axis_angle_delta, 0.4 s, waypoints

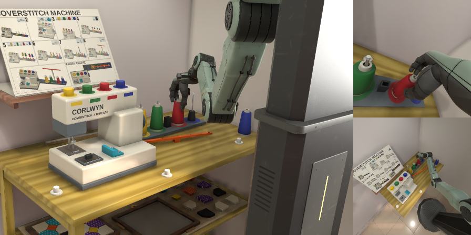R 752 -331 118, 17 -3 -99, 96 -21 17, 57, tips 19 18 149, 31 94 150, 8 94 150, -13 48 79. Base. Camera -598 759 615, 74 -60 -31, -61 -79 6

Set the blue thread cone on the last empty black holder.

position: -0.3 -0.2 5.4; rotation: 0.12 0.94 0.31 0.1; gripper: 5.7; thumb: 0.0 0.0 0.0; index: 0.0 0.1 0.0; middle: 0.0 0.1 0.0; ring: 0.0 0.0 -0.1
base: 0.0 0.0 0.0
